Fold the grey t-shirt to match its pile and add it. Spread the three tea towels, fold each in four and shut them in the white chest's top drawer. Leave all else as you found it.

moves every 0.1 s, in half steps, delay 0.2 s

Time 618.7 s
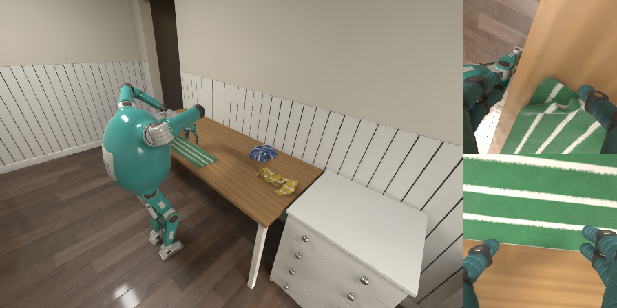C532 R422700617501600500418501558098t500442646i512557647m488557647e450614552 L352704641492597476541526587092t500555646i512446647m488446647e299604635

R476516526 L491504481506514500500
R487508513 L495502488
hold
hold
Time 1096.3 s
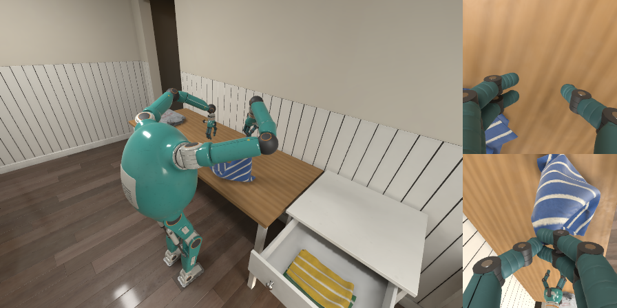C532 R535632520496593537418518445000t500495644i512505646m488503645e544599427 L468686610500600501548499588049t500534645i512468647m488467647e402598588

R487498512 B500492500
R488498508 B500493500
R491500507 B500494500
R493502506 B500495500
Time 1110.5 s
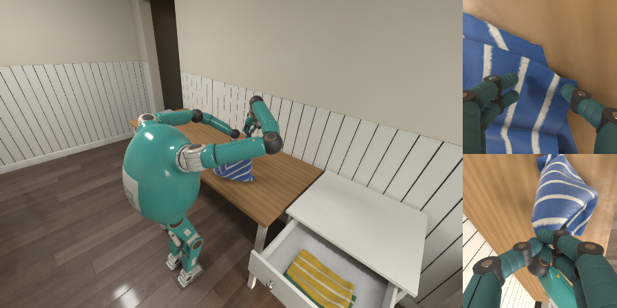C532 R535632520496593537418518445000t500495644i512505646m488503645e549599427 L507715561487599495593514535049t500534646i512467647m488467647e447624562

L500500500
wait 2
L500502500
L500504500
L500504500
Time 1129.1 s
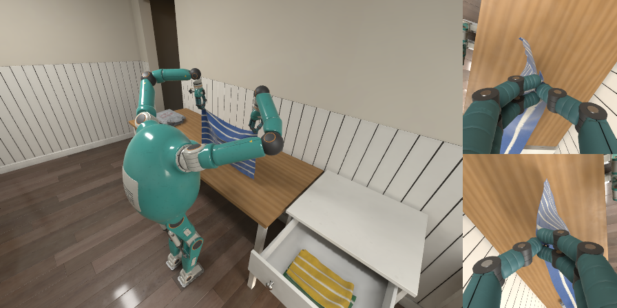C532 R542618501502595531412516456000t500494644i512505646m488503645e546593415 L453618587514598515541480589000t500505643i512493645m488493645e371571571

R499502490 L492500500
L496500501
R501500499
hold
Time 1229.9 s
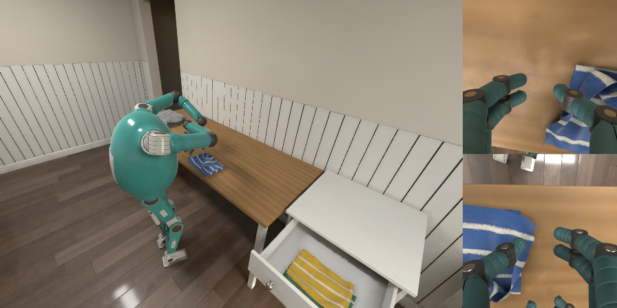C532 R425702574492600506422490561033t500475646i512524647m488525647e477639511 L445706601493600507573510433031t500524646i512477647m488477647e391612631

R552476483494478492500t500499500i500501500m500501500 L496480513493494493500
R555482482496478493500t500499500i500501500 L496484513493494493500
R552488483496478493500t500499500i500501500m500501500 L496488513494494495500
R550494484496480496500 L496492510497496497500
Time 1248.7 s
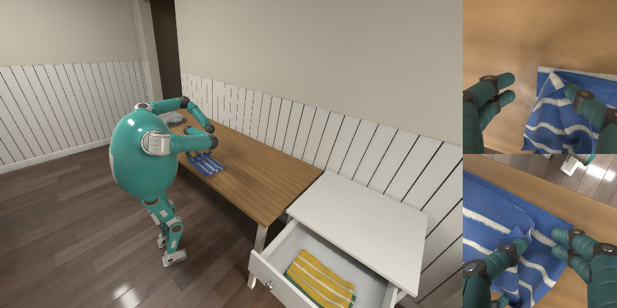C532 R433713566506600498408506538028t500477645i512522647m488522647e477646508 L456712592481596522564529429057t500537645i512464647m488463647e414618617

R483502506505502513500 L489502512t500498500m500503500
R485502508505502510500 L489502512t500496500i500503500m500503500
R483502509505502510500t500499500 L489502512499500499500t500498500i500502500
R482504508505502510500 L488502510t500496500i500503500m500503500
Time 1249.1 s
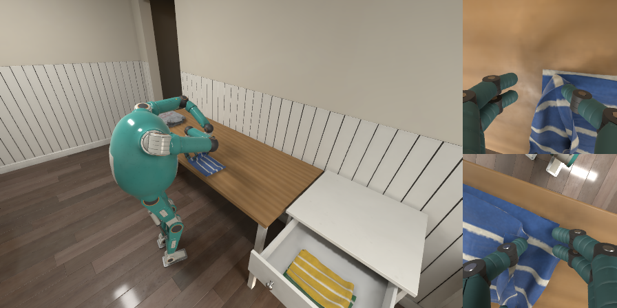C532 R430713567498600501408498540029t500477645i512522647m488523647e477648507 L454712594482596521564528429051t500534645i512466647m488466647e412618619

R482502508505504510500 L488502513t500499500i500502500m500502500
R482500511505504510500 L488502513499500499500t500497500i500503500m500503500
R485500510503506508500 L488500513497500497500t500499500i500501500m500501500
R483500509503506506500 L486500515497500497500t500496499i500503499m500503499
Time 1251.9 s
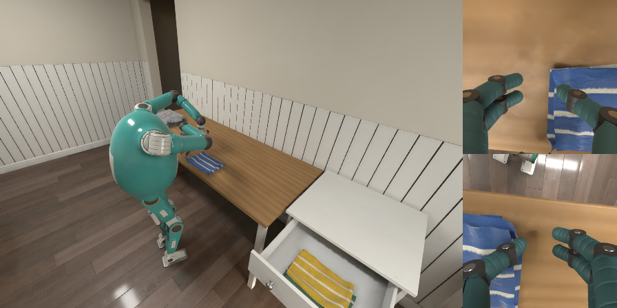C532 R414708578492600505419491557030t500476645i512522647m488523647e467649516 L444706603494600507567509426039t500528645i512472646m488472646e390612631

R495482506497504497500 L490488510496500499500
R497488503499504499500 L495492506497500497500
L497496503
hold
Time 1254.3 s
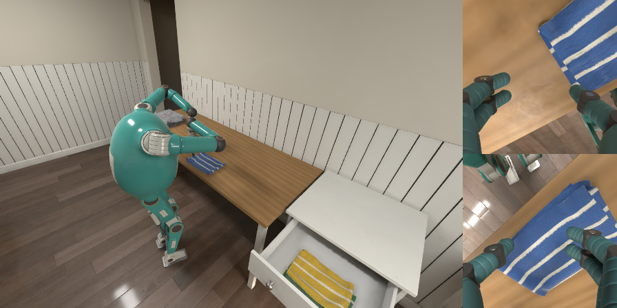C532 R439691552500600500486500599061t500460645i512539647m488538647e489641496 L432691599500600500513500401069t500544645i512458646m488458646e373604635

B493495509
L500500500 B481488524
B468479540
B458472552
B454469556
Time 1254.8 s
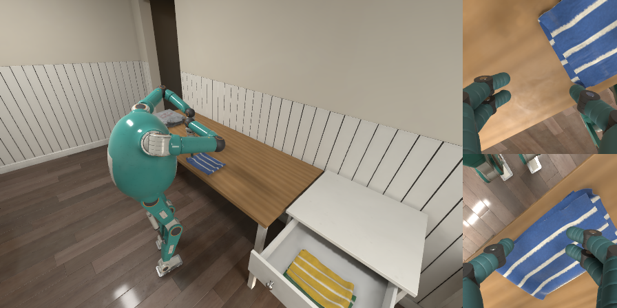C532 R435691550500600499482500598061t500460645i512539647m488538647e487641495 L426692596499600500518500402069t500544645i512458646m488457646e368604631

B456470555
B462474548
B472482536
B486491518
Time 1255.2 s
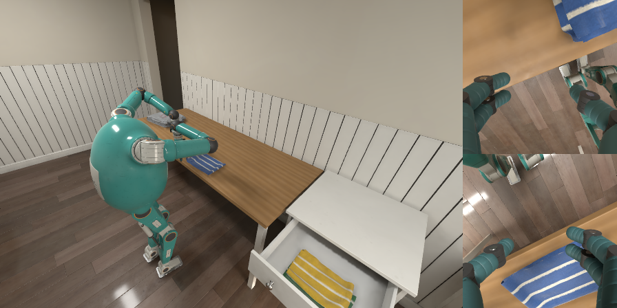C532 R417691535500600500466500594061t500460645i512539647m488538647e478641491 L400691579500600500534500406069t500544645i512458646m488457646e338604606

hold
hold
hold
hold
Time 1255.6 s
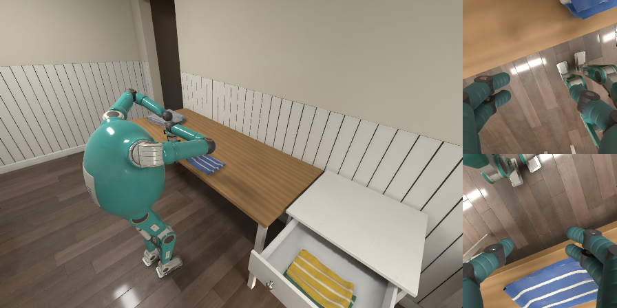C532 R412691530500600500461500592061t500460645i512539647m488538647e475641489 L394691574500600500538500408069t500544645i512458646m488457646e327604593

hold
hold
hold
hold
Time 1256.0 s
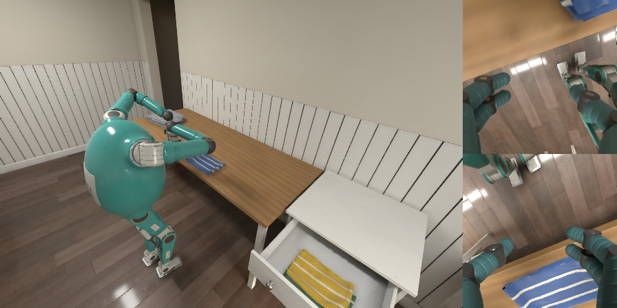C532 R412691531500600500461500592061t500460645i512539647m488538647e475641489 L394691574500600500538500408069t500544645i512458646m488457646e328604594

hold
R502500499t500499500m500501500 Li500499500
R511502498502506499500t500498500i500502500m500502500 L505502497502508499500t500501500i500498500m500498500
R521506496502514499500t500496500i500504500m500504500 L513506494502516499500t500503500i500496500m500496500
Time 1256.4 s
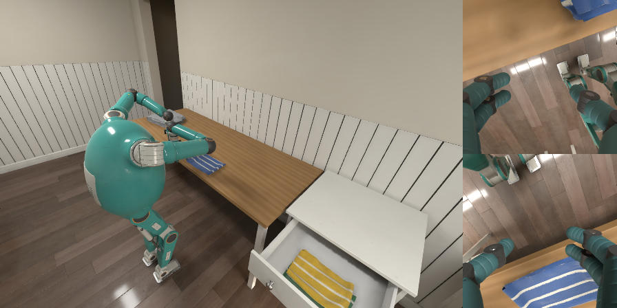C532 R413691531500600500461500592061t500460645i512539647m488539647e475641489 L394691574500600500538500408069t500544645i512457646m488457646e328604594

R533510496503520501500 L520510490504522500500
R539514494504522500500t500496500i500504500m500504500 L524514490504528500500t500504500i500497500m500497500
R545516493506526498500t500496500i500504500m500504500 L526516486504532500500t500504500i500497500m500497500
R548516493504528500500t500496500i500504500m500504500 L526516486504534500500i500497500m500497500
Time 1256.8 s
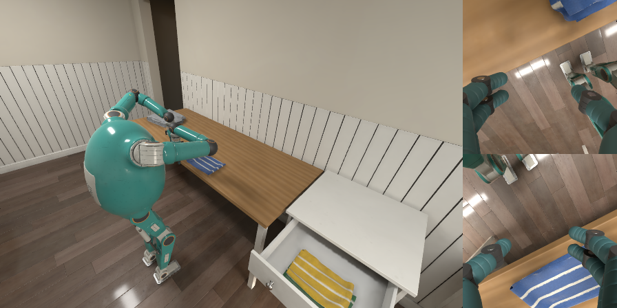C532 R419693530501600502474498596069t500456645i512542647m488542647e479642484 L398693572501600503523503403076t500547645i512454646m488454646e332605595

R550518492504530500500t500495500i500505500m500505500 L529518486506536498500t500504500i500496500m500496500
R550518492504530500500 L529518486506536498500
R548518493506530498500t500495500i500505500m500505500 L528518487503534498500t500504500i500495500m500495500
R548516493506530498500 L528516487503534498500i500497500m500497500
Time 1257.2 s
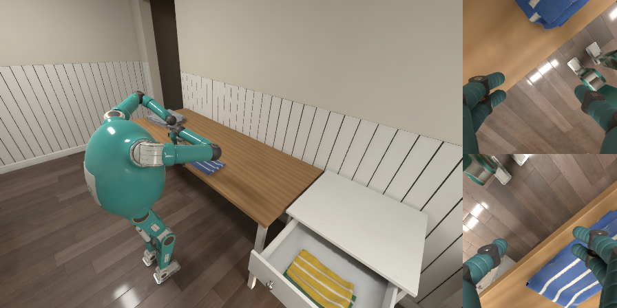C532 R430697529502600506496494600079t500451645i512547647m488547647e485645475 L404697569502600506497506400084t500551645i512450647m488450647e340608595

R548516493504528500500t500495500i500506500m500506500 L528518485506534498500t500505500i500495500m500495500e537506495
R550518492504528500500t500497500i500503500m500503500 L528518485506536498500t500502500i500498500m500498500e537504495
R551518494506530498500t500495500i500506500m500506500 L529516486504536500500t500505500i500495500m500495500
R548518493504530500500t500497500i500503500m500503500 L528518487504534500500t500502500i500497500m500498500
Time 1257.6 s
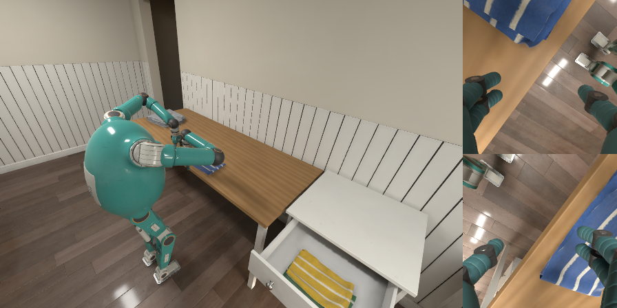C532 R440700528504600509517490598089t500446646i512553647m488553647e489646467 L410700566506599509471510405093t500556645i512446647m488446647e348610594

R549516495506528498500t500494500i500506500m500506500 L528516487505534497500t500505500i500494500m500495500
R550518492506530498500t500497500i500503500m500503500 L529518486505534497500t500502500i500498500m500497500
R550518492504530500500t500494500i500506500m500506500 L529518486504534500500t500506500i500495500m500494500
R548516493504528500500t500497500i500503500m500503500 L526518486504534500500t500503500i500498500m500497500
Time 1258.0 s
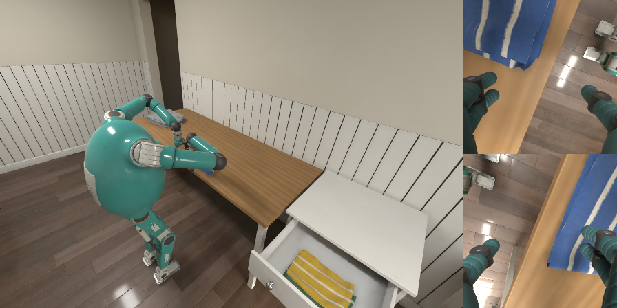C532 R450704527506599511536487592099t500442646i512557647m488557647e491648461 L415704564508599510450513414100t500559645i512441647m488442647e353612594

R543514494504526500500t500494500i500506500m500506500 L523516488504532500500t500505500i500495500m500495500
R537514495503522498500t500497500i500503500m500503500 L521514489504528500500t500502500i500497500m500498500
R528512496503518498500t500496500i500504500m500504500 L516510492503522498500t500503500i500496500m500497500
R519508497502512499500 L513508494502514499500t500502500m500498500
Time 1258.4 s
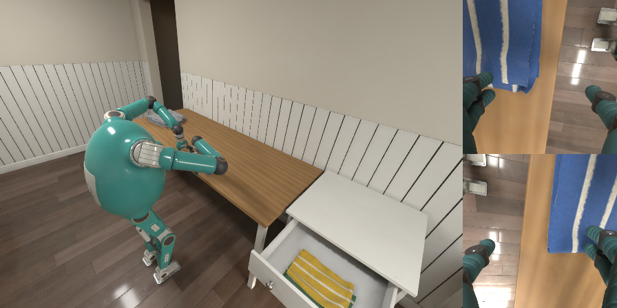C532 R460707525509599513555484582110t500436646i512563647m488563647e493650453 L421707561511599511431516430110t500564645i512437647m488437647e359614592

R511502498502506499500 L506504498502508499500
R504500500
hold
hold
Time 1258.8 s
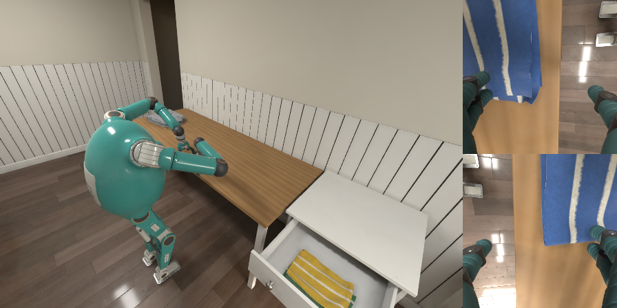C532 R464709525511598514561483578115t500433646i512566647m488566647e494651451 L424709560513598511424517437115t500567645i512434647m488435647e362615591

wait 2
L500498500
hold
R501498502
hold
R500500500
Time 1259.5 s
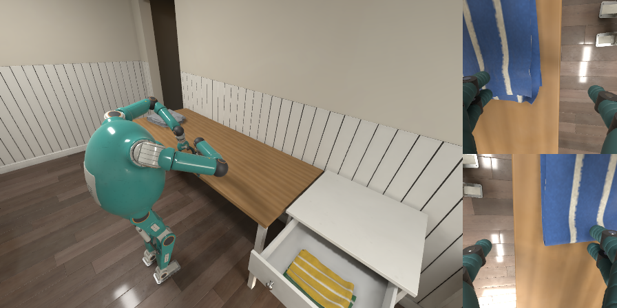C532 R464709525511598514560483578115t500433646i512566647m488566647e494651451 L423709560513598511424517437115t500567645i512434647m488435647e362615591

E498498
E485487
E464470
E450459
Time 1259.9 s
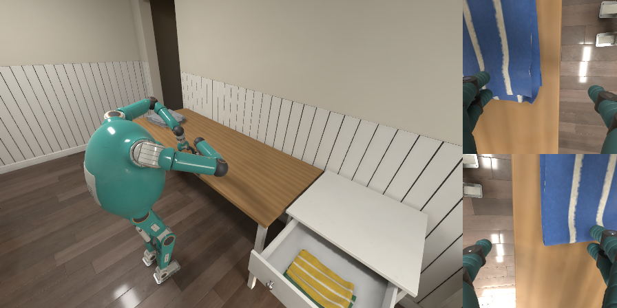C532 R464708525511598514560483578115t500433646i512566647m488566647e494651451 L423709560513598511424517437115t500567645i512434647m488435647e362615591

E456464
hold
hold
hold
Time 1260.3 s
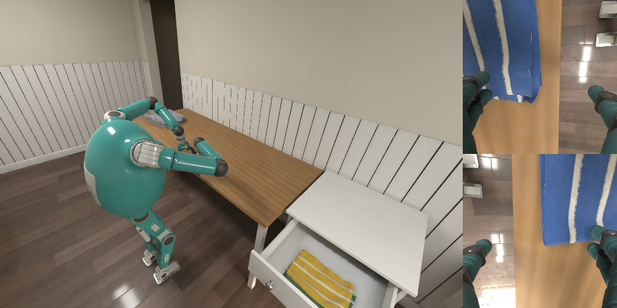C532 R464708525511598514560483578115t500433646i512566647m488566647e494651451 L423709560513598511424517437115t500567645i512434647m488435647e362615591

hold
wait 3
R499504501 L500504500
R497510500500502500500t500501500i500501500m500501500 L501510499500498500500t500499500i500501500m500501500
R496516499i500499500m500499500 L501516496
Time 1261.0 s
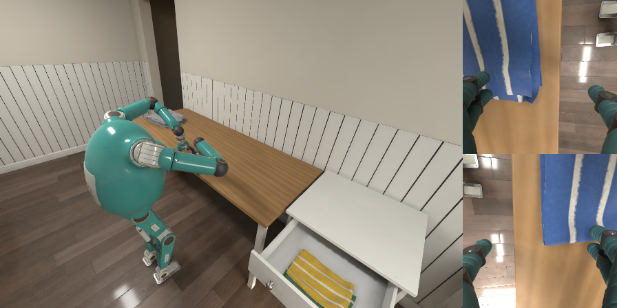C532 R464708525511598514560483578115t500433646i512566647m488566647e494651451 L423709560513598511424517437115t500567645i512434647m488435647e362615591

R496520499501502501500t500501500 L501520496t500498500i500499500m500499500
R497524500t500504501 L501524499501498499500t500499500i500501500m500501500
R497524500500502500500t500501500i500498500m500498500 L501524499i500499500m500499500
R499522501t500503500 L501524499t500496502i500503501m500503501
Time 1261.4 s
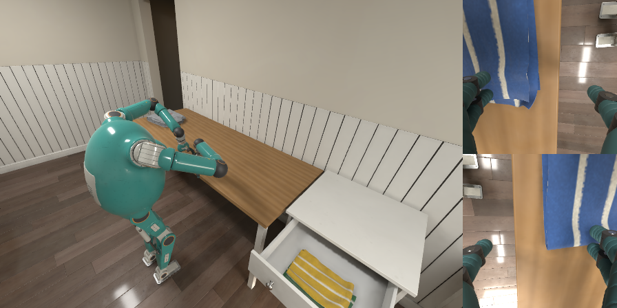C532 R463712525511598514562483577114t500434646i512565647m488565647e493652450 L424712560513599511425517436114t500566645i512435647m488435647e363618591

R500522500501500499500t500500499 L500522500t500499500i500502500m500502500
R500518500t500502500i500498500m500498500 L501516501500500497500t500497501i500503501m500503501e504506499
R500512500501500499500t500498500i500501500m500501500 L501512501t500492501i500506501m500506501
Rt500499500i500500499m500500499 Lt500487502i500509502m500509502
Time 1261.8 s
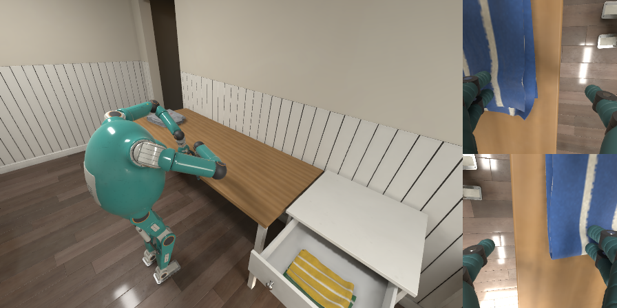C532 R463717525511598514562482576109t500437646i512563647m488563647e492656450 L424717559514598512426518436109t500563646i512437647m488437647e364621591

Lt500503499i500499499m500498499
hold
Lt500509498
hold
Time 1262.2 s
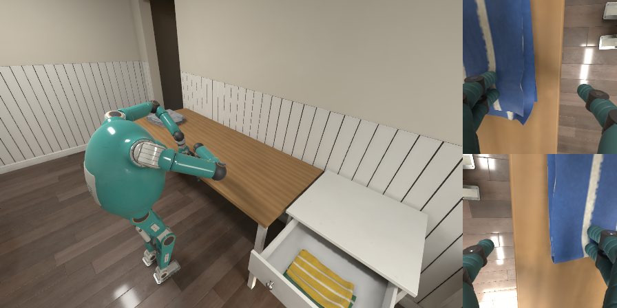C532 R463718525512598515562481576110t500436646i512563647m488563647e492656450 L424718560515598512426519436096t500555647i512442648m488442648e364622591

R500502500 L500502500
R501504501 L500504500
L500506500
R500504500
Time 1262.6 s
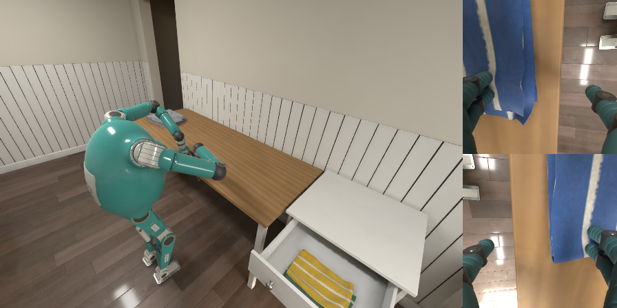C532 R463718525512598515562481576110t500436646i512563646m488563646e492656450 L424719560515598512426519436109t500564645i512437647m488437647e364622591

R500504500 L501504501
R500504500 L501504501
R500504500m500500501 L500506500
R500504500 L500504500
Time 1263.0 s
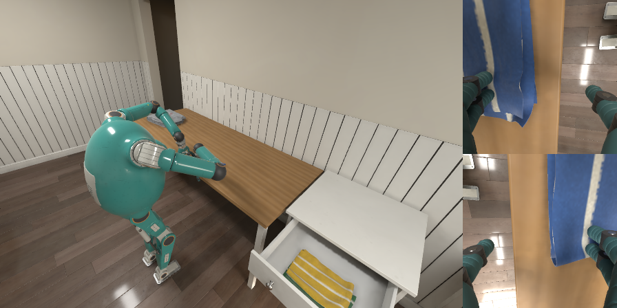C532 R463719525512598515562481576110t500436646i512563646m488563646e491657450 L424720560515598512426519436110t500564645i512437647m488437647e364623591

hold
hold
Rm500497501 Lm500501500
Rt500501500i500499500m500496500 L500502500t500498500
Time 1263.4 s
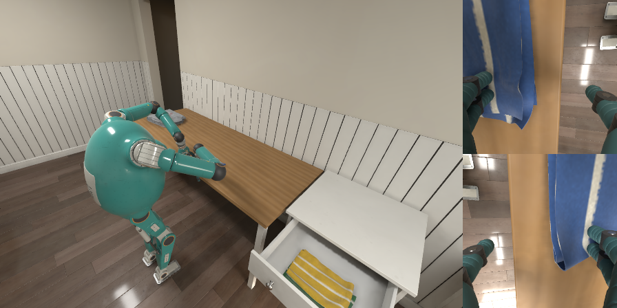C532 R463719525512598515562481576111t500436646i512563646m488565647e491657450 L424720560515598512426519436110t500564645i512437647m488437646e364623591

R499502496t500504501i500496501m500496501 L497502497501500501500t500494501i500503501m500503501
R494502491500500500500t500503500i500497500m500497500 L494502494503500500500t500497500i500503500m500504500
R490502490501500499500i500497501m500497501 L494502491t500498501i500502501m500503501
R490502490504500499500t500505501i500494501m500494501 L493502493501500499500t500495501i500505501m500506501
R493502493t500499500i500499500m500498500 L493502493501500499500t500501500i500500499m500501500
R493502493501500499500t500502501i500496501m500496501 L494502494501500499500t500499500i500503500m500505501
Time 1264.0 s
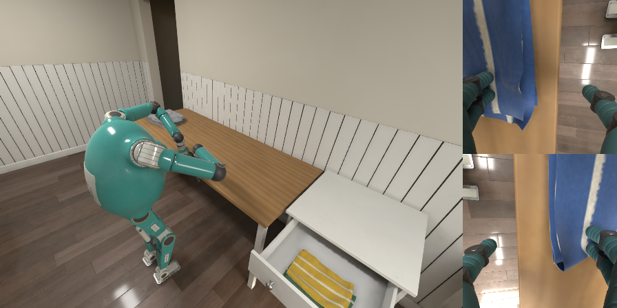C532 R462720524513598516562480576106t500439646i512561646m488564646e491657449 L424720559515598514426520436105t500560646i512438647m488438646e365623591

R493502493503500497500t500500499i500497500m500497500 L493502493501500499500t500501499m500503500
R492502491t500502499i500495500m500495500 L493502493501500499500t500498499i500505500m500505500
R492502491503500497500t500502499m500495500 L493502493501500499500t500498499
R490502493t500503500i500496500m500494500 L494502494503500497500t500497500i500505500m500505500
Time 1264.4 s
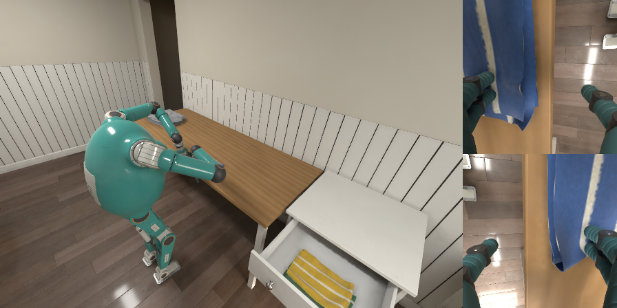C532 R460720522514597519561476575101t500441646i512558647m488561647e491658447 L422720557517597515426523436101t500558646i512440647m488440647e364624591

R492502494503500497500m500494500 L494502494i500505500m500506500
R492502494503500497500t500502500i500496500m500494500 L493502493501500499500t500498500i500505500m500506500
R492502491503500497500t500502500m500495501 L494502491503500497500t500498500
R492502491503500497500t500503500i500496500m500494501 L494502491503500497500t500498500i500505500m500505500
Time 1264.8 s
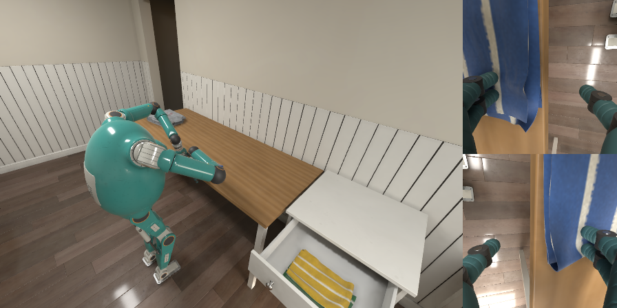C532 R458720521517596521561473575094t500444646i512555647m488556646e491659446 L421721556519597517427525437094t500556646i512445646m488444646e364625591

R492502491504500499500 L493502493501500496500t500498500
R492502491504500499500t500503500i500496500m500495500 L494502494t500497500i500505500m500506500
R493502493503502497500m500496500 L494502494501500499500t500497500
R493502493503500497500t500503500i500495500m500495500 L494502494503500497500t500497500i500505501m500505501
